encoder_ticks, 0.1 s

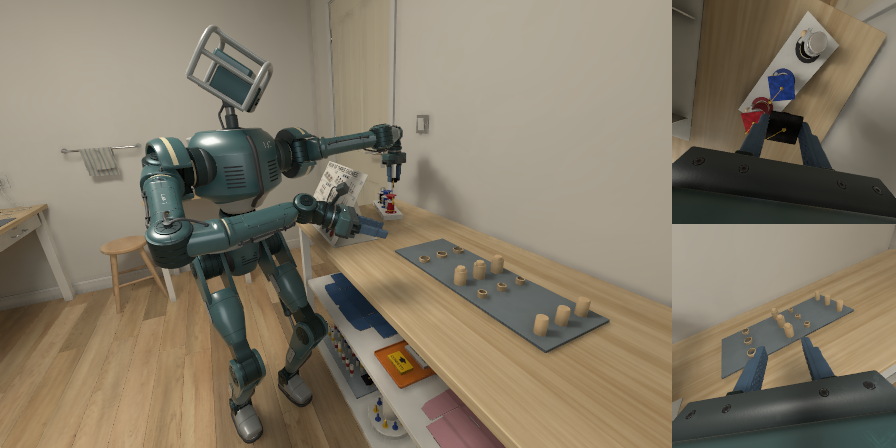R joints 70 18 -84 103 -162 39 -121, 509 141 190, 59 73 -34, 77 -64 -3, 48. L joints 101 46 87 75 -99 -88 46, 108 732 174, 0 -1 -100, 22 98 0, 41. Torso joints 358. Base. Camera 982 -440 484, -70 63 -34, 68 73 -5
2840,2254,1087,3221,205,2497,674,48,3198,2575,3034,2900,926,1049,2573,41,358,0,0,2048

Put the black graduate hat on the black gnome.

2840,2254,1087,3222,205,2498,674,48,3200,2695,3008,2802,940,1037,2692,41,358,0,0,2048
